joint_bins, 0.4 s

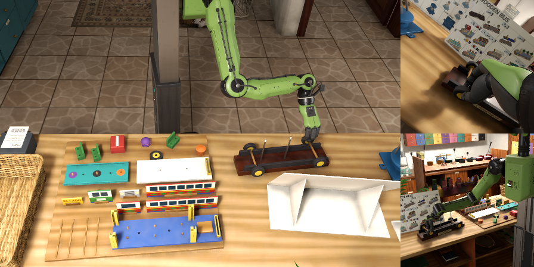R joints 1 40 93 -92 91, 410 -509 84, 4 -4 -100, 0 -100 4, 11, tips 14 35 125, 20 60 125, 4 60 126, -12 55 122. Torso joints 849. Base. Camera -284 -1459 1172, 17 68 -72, 98 -20 4

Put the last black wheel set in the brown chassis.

128 128 128 128 128 0 128 128 128 128 128 128 128 128 128 128 128 128 121 128 128 128
